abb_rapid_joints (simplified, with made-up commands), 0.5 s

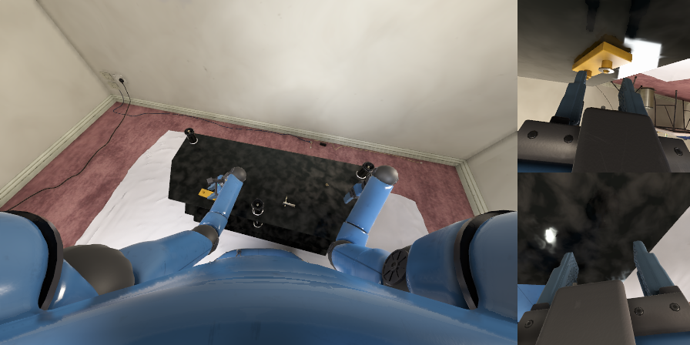R joints 35 9 100 0 -109 -36, 411 -450 563, 0 0 -100, 1 -100 0, 72. L joints -16 15 66 -42 -99 -68, 482 252 484, -7 71 -71, -100 -10 0, 43. Torso joints 407. Base. Head 0 58. Camera 99 0 1318, 52 0 -85, 0 -100 0
T_ROB_R: MoveAbsJ [35.4,8.9,100.1,0.1,-108.8,-35.9], v10, fine, tool0;
T_ROB_R: g_MoveTo 72.1;
T_ROB_L: MoveAbsJ [-16.1,14.7,66.0,-41.7,-98.5,-68.1], v10, fine, tool0;
T_ROB_L: g_MoveTo 43.0;
Set_torso [407.1];
Set_base [0.0,0.0,0.0];
Set_head [-0.1,58.5];

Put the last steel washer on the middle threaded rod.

T_ROB_L: MoveAbsJ [-16.3,14.7,64.9,-41.5,-97.4,-66.9], v20, fine, tool0;
T_ROB_L: g_MoveTo 12.0;
Set_base [0.0,0.2,0.0];
Set_head [0.0,58.5];
